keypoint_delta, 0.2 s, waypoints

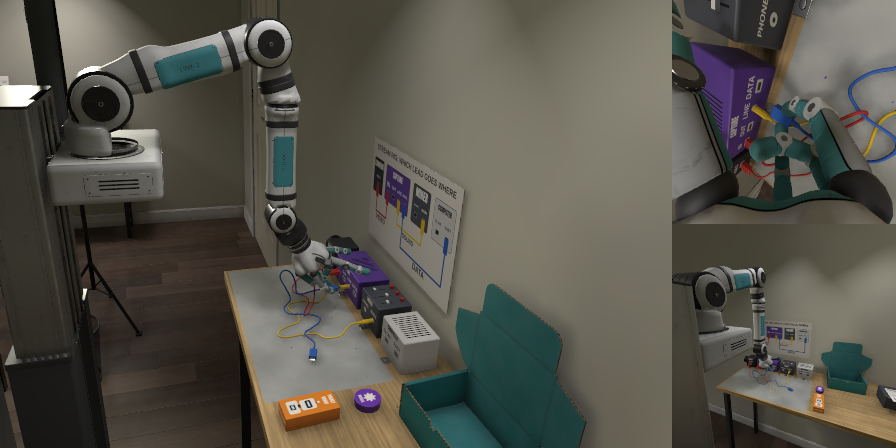R 14 682 1240, 52 84 16, -83 44 34, 90, tips 0 -124 124, 12 -7 146, -12 -17 93, -11 10 145, -112 -36 129. Base. Camera 745, 2 37 93, 100 -5 0

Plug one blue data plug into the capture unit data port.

R515513498487506504512494494t500499500i486508490r513490491l500500500 B500500500
